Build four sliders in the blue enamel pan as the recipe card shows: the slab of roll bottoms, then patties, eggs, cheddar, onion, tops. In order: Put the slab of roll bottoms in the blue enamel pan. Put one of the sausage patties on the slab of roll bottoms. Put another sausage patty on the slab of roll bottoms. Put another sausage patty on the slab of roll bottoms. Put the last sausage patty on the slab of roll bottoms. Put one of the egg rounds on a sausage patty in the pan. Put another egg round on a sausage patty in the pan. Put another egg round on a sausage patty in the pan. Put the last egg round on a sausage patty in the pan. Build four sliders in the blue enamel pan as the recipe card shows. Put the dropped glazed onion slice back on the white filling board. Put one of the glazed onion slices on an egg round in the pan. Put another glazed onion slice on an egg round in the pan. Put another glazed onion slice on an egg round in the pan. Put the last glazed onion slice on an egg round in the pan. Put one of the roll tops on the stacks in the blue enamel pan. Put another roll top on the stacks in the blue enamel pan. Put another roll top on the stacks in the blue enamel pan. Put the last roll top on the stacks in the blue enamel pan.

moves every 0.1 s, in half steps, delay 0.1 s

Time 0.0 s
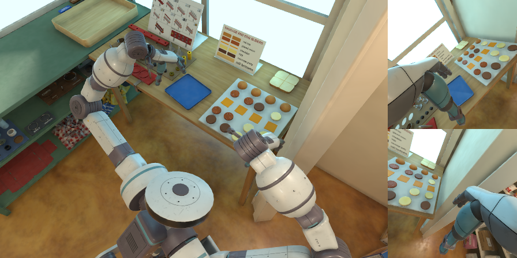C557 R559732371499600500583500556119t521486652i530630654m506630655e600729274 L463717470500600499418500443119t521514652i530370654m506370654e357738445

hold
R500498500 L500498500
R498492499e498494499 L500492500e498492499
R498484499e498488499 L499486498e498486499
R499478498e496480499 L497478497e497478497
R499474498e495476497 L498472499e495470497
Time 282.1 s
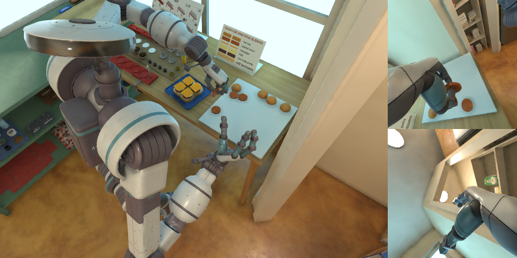C557 R530687374515419556554459426119t521486652i530630654m506630654e444761279 L518743465500600500410500544000t524457633i527430635m509446587e402664540

hold
hold
hold
L514508502499500502500
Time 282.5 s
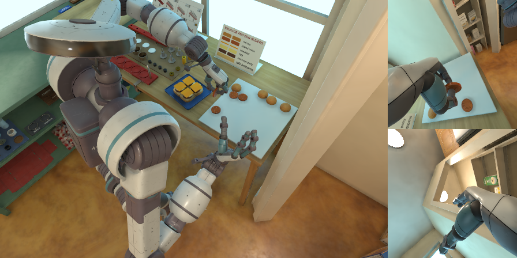C557 R530687374515419556554459426119t521486652i530630654m506630654e444761279 L518743465500600500410500544000t524457633i527430635m509446587e404659540

L531518502501500504500
L555532504502500507500
L573540507504500509500e587506484
L585548508505500512500e601506477
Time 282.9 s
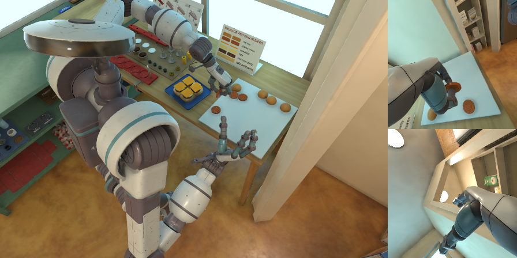C557 R529687374515419556554459426119t521486652i530630654m506630654e444761279 L524746466497600501410497544000t524457633i527430635m509446587e411660539

L591550507507500512500e605512470
L591554507507500512500e604520465
L591552509508500510500e599522460
L581556507506500510500e589526459
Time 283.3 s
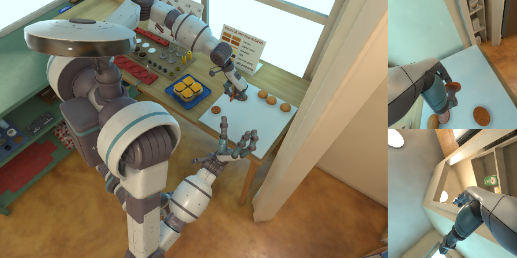C557 R530687374515419556554459426119t521486652i530630654m506630654e444761279 L543757468487599505411487543000t524457633i527430635m509446587e433663533

L569552506506500508500
L545558503
L524556502
L508548502
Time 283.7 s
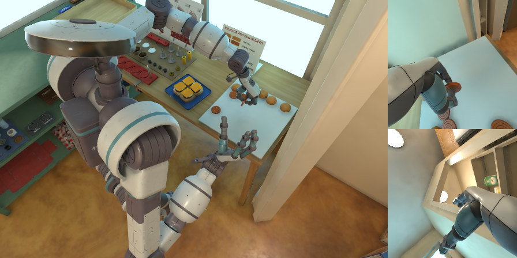C557 R530687374515419556554459426119t521486652i530630654m506630654e444761279 L557769469480598508412479543000t524457633i527430635m509446587e450669525

L501536502
L500520500
L500508500500500500500
hold
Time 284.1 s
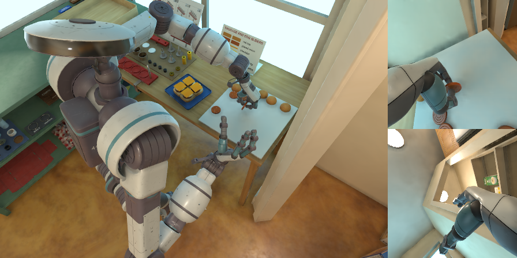C557 R530687374515419556554459426119t521486652i530630654m506630654e444761279 L558777470481598508412480543000t524457633i527430635m509446587e451675523

hold
L498506499e504496499
L498514499502500499500
L500516500
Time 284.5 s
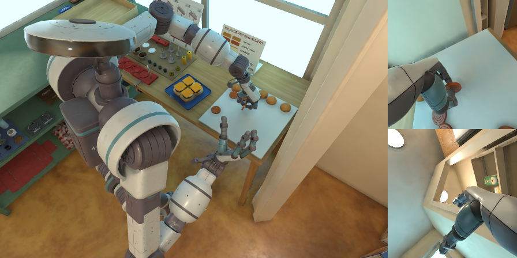C557 R530687374515419556554459426119t521486652i530630654m506630654e444761279 L558778470481598508412479543000t524457633i527430635m509446587e451674523

L500514500500500500500
L502510501
L502508501
L502504499
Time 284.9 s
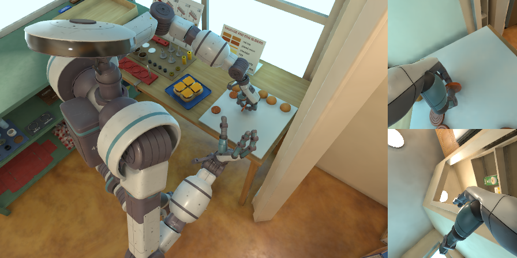C557 R530687374515419556554459426119t521486652i530630654m506630654e444761279 L558781470481598509412479543000t524457633i527430635m509446587e452676523

L502502499
L500502500i500501500m500500501
L498502501t500499500i500498500m500500503
Lt500503500i499493500
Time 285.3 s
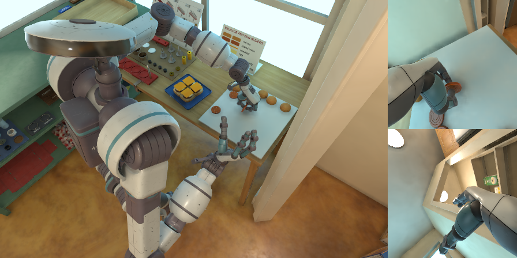C557 R530687374515419556554459426119t521486652i530630654m506630654e444761279 L559781470481598509412479543000t524457633i527430635m509446587e452676522

L498502501t500499500i500497500m500500503
L500506500t500503500i499495500m499500504
L502508499t500501500i500499500
L502508499t500505500i499496500m500500502
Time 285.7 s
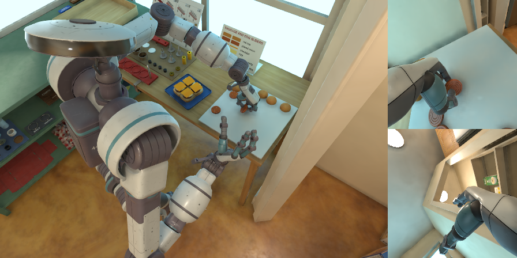C557 R530687374515419556554459426119t521486652i530630654m506630654e444761279 L558782470481598509412479543002t524458633i527425636m509446591e452677523

L502506499t500501500i500499500
L505504497t500504500i499496500
L507502498t500501500i500499499
L509502496t500504500i499496499
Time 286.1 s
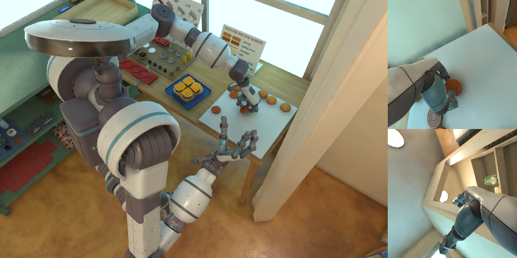C557 R530687374515419556554459426119t521486652i530630654m506630654e444761279 L559783469481598509412479543007t524461633i526422636m509446593e453678522

L509500496t500501500i500499500
L508500494t500505500i499496500
L508498494t500502500i500498500
L509498496t500505500i499495500
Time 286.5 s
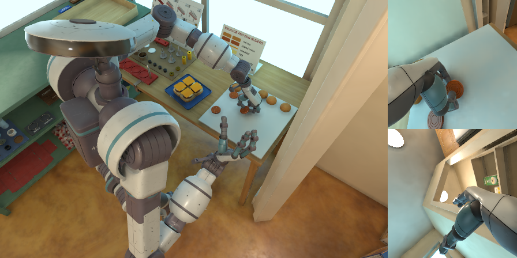C557 R530687374515419556554459426119t521486652i530630654m506630654e444761279 L561783469481598509412479543012t524464633i526419635m509446593e454678521

L509498496t500507500i499493500
L509500496t500509501i499491500
L512500495t500508501
L514498495t500504500
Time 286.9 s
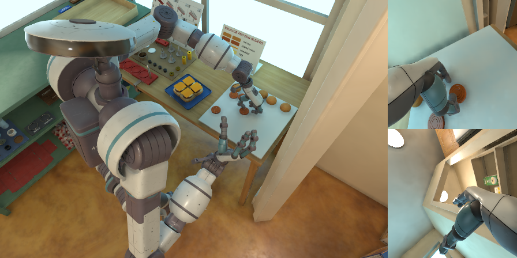C557 R530687374515419556554459426119t521486652i530630654m506630654e444761279 L563783468481598509412479543023t524472633i525411635m509446593e456679520

L512496493
L510490494e510488494
L507480496
L504468499
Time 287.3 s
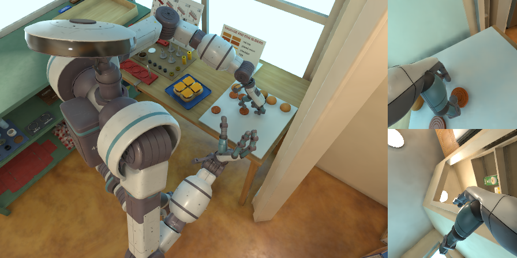C557 R530687374515419556554459426119t521486652i530630654m506630654e444761279 L565782466481598509412479543029t524476633i524408635m509446593e458678518

L498466499
L498456501
L498454501
L496460501
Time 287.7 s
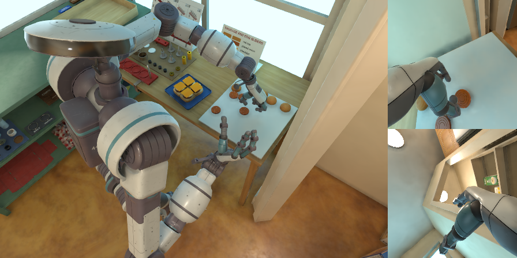C557 R530687374515419556554459426119t521486652i530630654m506630654e444761279 L566774466482598509412479543029t524476633i524407635m509446593e457674519

L496472501e497478505
L499484504
L499494502
hold
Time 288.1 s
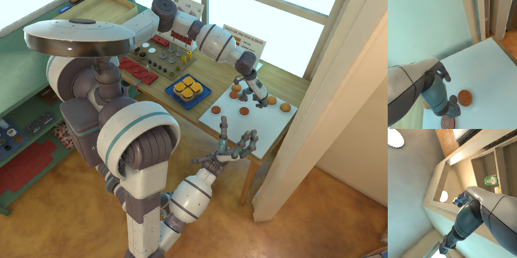C557 R530687374515419556554459426119t521486652i530630654m506630654e444761279 L565768467482598509412479543029t524476633i524407635m509446593e456669521

hold
L500492500
L500486500
L500482500
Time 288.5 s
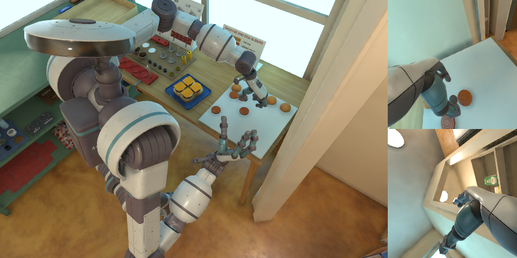C557 R530687374515419556554459426119t521486652i530630654m506630654e444761279 L565768467481598509412479543029t524476633i524407635m509446593e456669521

L500486500
L500492500
hold
hold
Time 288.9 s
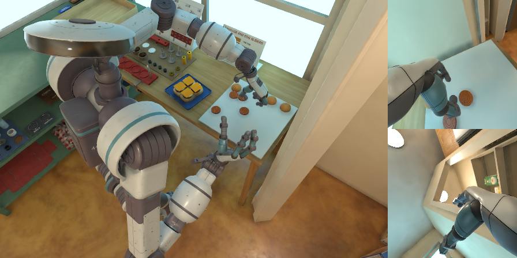C557 R530687374515419556554459426119t521486652i530630654m506630654e444761279 L565765467481598509412479543029t524476633i524407635m509446593e456668521

hold
Lt501502504i500496506m499500505
Lt501512515i502484517m499496525
Lt500525519i504472518m498469550
Lt501531514i506470510m500441552
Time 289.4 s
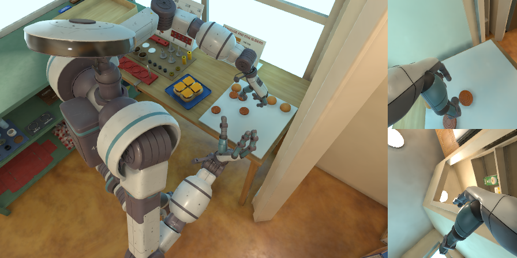C557 R530687374515419556554459426119t521486652i530630654m506630654e444761279 L565765467481598509412479543042t525483643i525396648m508445609e456668521

Lt498526504i506485503m500431534
Lt497514500i505496501m503460513
Li504498500m502479501
Li502497499m501491499
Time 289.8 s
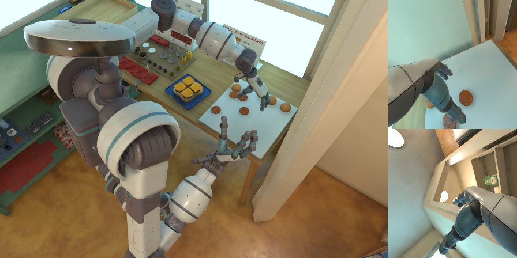C557 R530687374515419556554459426119t521486652i530630654m506630654e444761279 L565765467481598509412479543117t522513652i532373655m508378655e456668521

Lt500497501i501500500m500496499
L499500504500506500500t500501500i500498500m500497500
L499500510500516500500t500498500i500501500m500501500
L497500520500530500500t500501500m501500500
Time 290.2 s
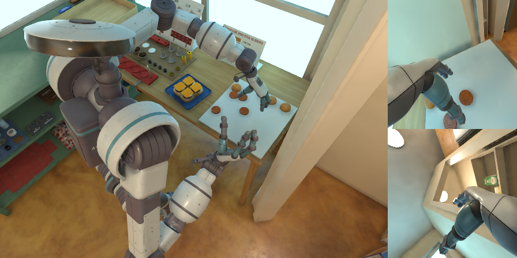C557 R530687374515419556554459426119t521486652i530630654m506630654e444761279 L565765468482598510414479547119t521513652i534372654m509371655e455669521

L495502528500544500500t500498501m500501500
L495504534502552501500m500501500e499522498
L494504538501558502500t500498501e506522493
L494500538501562502500i500495499m500501500e509524490
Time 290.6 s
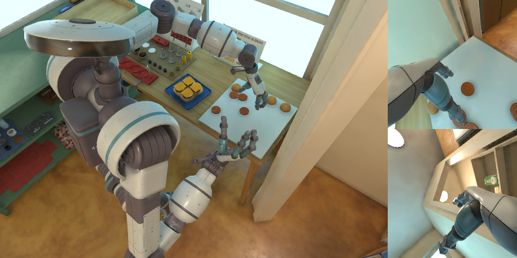C557 R530687374515419556554459426119t521486652i530630654m506630654e444761279 L564765474486598516433479571115t522511653i533378656m509372654e454672522

L494504538499562502500t500495501i500497499m500503500e513526489
L494502538502562501500t500498500i500497499m500502500e518518486
L492506539502562501500t500499500e521514483
L494502538502562501500t500496501i500502500m500503500e524508481
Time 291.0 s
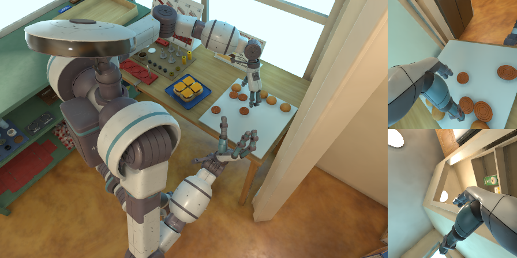C557 R530687374515419556554459426119t521486652i530630654m506630654e444761279 L563766482495598521473478594112t522507653i533374655m509374654e456677520

L495502536504562501500t499500500i501500500m500501500e526504480
L493506533504562501500e528504480
L493504535504560501500t500502499i500499499m500501500e526498480
L494504531504558501500e526498480
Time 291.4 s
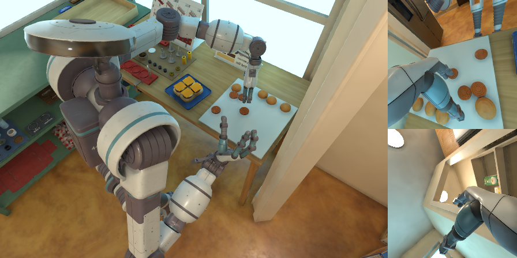C557 R530687374515419556554459426119t521486652i530630654m506630654e444761279 L562766490505597522517477596112t521507654i534374655m509376654e461679516

L495504526504554501500t500496501i500502500m500503500e525496482
L495510519503540503500t500501500m500501500
L498514516503520503500t500501500m500499500
L499510512502508501500m500499500
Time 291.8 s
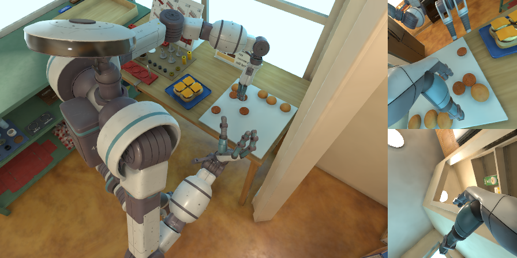C557 R530687374515419556554459426119t521486652i530630654m506630654e444761279 L561767495512597520548477584109t521506654i534376655m509378654e465679513

L498506506502502501500
hold
hold
L500516500
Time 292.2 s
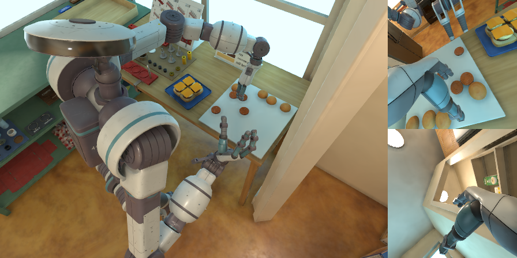C557 R530687374515419556554459426119t521486652i530630654m506630654e444761279 L561768496512597521550476583110t521507653i534377655m509377654e465679513

L502532501
L503540503
L506534508
L510522517
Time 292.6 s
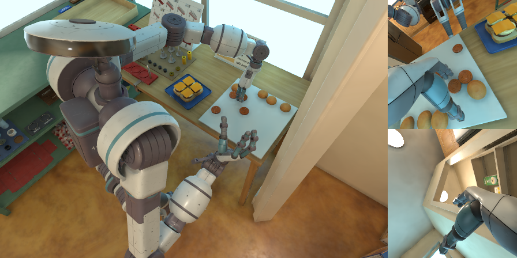C557 R530687374515419556554459426119t521486652i530630654m506630654e444761279 L561775497512597521550476583110t521507653i534377655m509377654e466683511

L515510529500494500500
L518498540501484498500e515496491
L519500546501476498500
L516500550502470501500
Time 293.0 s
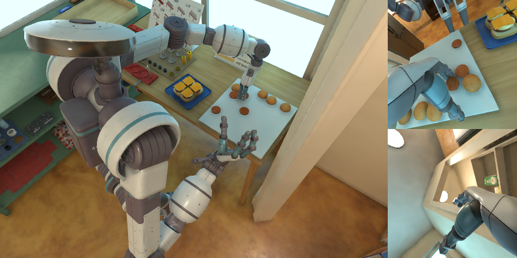C557 R530687374515419556554459426119t521486652i530630654m506630654e444761279 L564776503511597521543476587110t521507653i534377655m509377654e469685508

L509502544502466501500
L505500536501466498500
L499498529501466498500
L496500524500466500500
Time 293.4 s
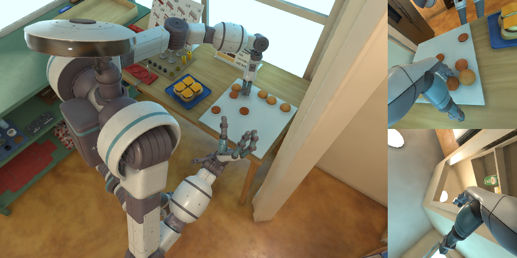C557 R530687374515419556554459426119t521486652i530630654m506630654e444761279 L566777512505597523521476595110t521507653i534377655m509377654e469686508

L494500521500466500500e480496520
L494500521500466500500e475494522
L492498523500464500500e471496523
L489500524501466498500e469498523
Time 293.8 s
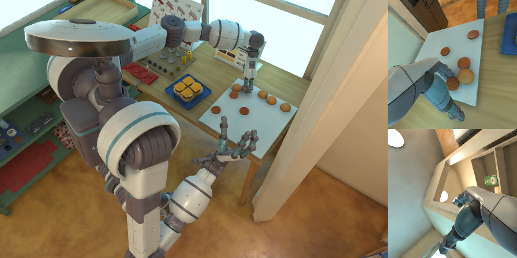C557 R530687374515419556554459426119t521486652i530630654m506630654e444761279 L564777517498597524496476597110t521507653i534377655m509377654e465685511

L488500528501466498500e467496524
L484500529500466500500
L481502534500466500500
L477498541501466498500
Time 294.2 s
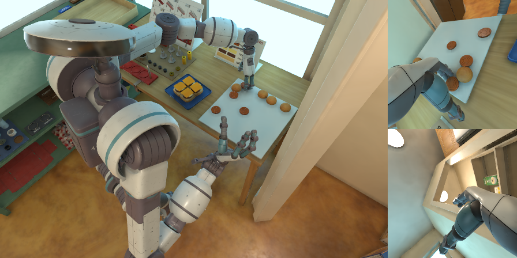C557 R530687374515419556554459426119t521486652i530630654m506630654e444761278 L561777523492597524471475592110t521507653i534377655m509377654e459685516

L471500546498466499500
L470500544498470499500
L472500536500474500500e460490527
L478500527500480500500e468488520
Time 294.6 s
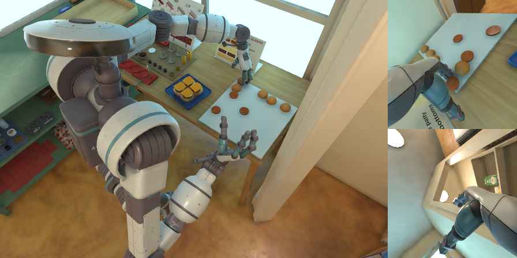C557 R530687374515419556554459426119t521486652i530630654m506630654e444761278 L555777532487597521450476583110t521507653i534377655m509377654e450685522

L484500521500488500500
L493498511
hold
L498500499500500500500
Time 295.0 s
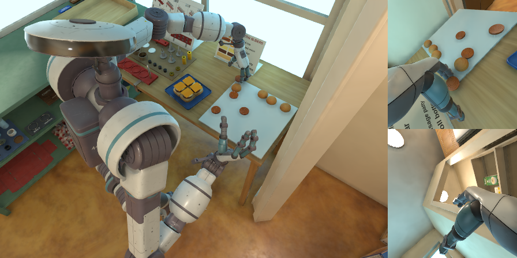C557 R530687374515419556554459426119t521486652i530630654m506630654e444761279 L552776535486597520443476579110t521507653i534377655m509377654e445683525

L500500500
L501500498500498500500t500499500i500501500m500502500
L504496493498494499500i499500500m500501500
L507488487499486498500t500494501i500502500m500503500
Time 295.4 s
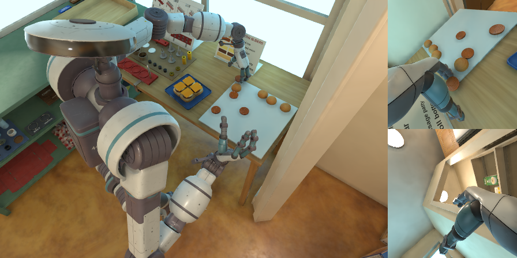C557 R530687374515419556554459426119t521486652i530630654m506630654e444761279 L552777535485597519442476578109t521507653i534377655m509378654e445683525

L507476487497470495500t500499500i500501500m500502500
L503470488494456492500t500497500i500504500m500505500
L500476492492444490500t500498499i500506500m500505500e447478527
L502490492492438490500t500496500i500509500m500506500e448476526
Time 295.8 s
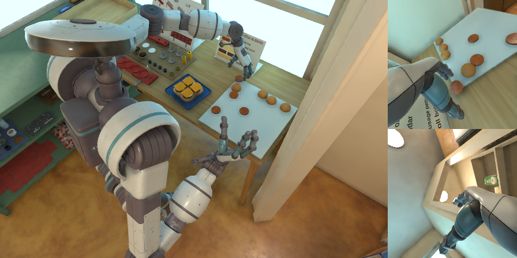C557 R530687374515419556554459426119t521486652i530630654m506630654e444761279 L554772532485598513424480562102t521503654i534380655m509381654e439681528

L504500493493436488500t500493500i500510500m500505500e453478523
L504508493493438486500t500491500i500509500m500506500e458478520
L503504495495442486500t500489500i500504500m500508500
L503504495497446489500t500491500i500504500m500505500
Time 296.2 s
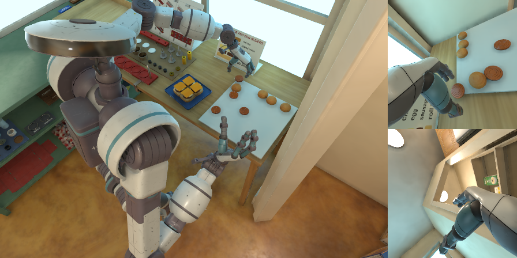C557 R530687374515419556554459426119t521486652i530630654m506630654e444761278 L555772530490599503403490521084t521495653i533392655m509388654e430675533

L503508497501450490500t500491500i500504500m500505500e480496507
L502506499503450490500t500497500m500505500e474522504
L502510501500458492500t500498500i500504500m500505500
L504512501502472494500t500497500i500504500m500505500
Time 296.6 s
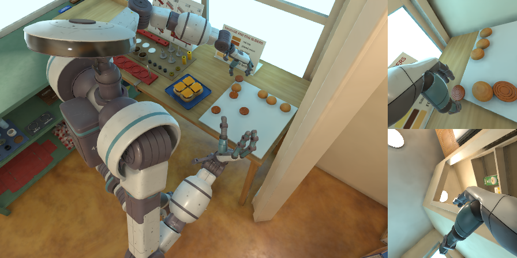C557 R530687374515419556554459426119t521486652i530630654m506630654e444761279 L556773529496600499401496484070t521486653i533396655m509396654e425674534

L502524501501486496500i500504500m500504500
L502530499501494498500t500497500i500502500m500502500
L500534500t500501500
L500532500t500499500i500501500m500501500
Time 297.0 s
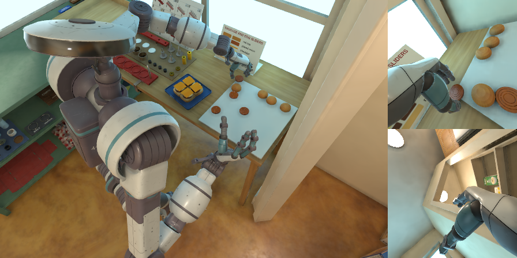C557 R530687374515419556554459426119t521486652i530630654m506630654e444761279 L556778530499600499403498474063t521484653i533400655m509400654e425679534

L499524502t500493499i500504499m500504499
L500512500t500499500i500501500m500501500
hold
hold
